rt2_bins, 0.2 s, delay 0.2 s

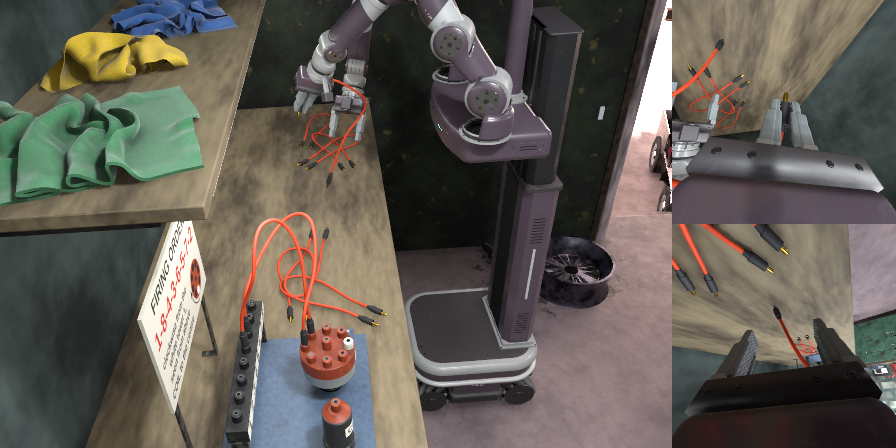R 405 -186 958, 25 52 -82, -91 41 -2, 79. L 529 -21 1145, 44 -32 -84, 90 20 40, 14. Base. Camera 457 1509 1831, 0 -81 -58, -100 4 -6

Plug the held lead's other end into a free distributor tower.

0 139 138 109 129 108 148 132 128 128 128 128 128 128 254 128 128 128
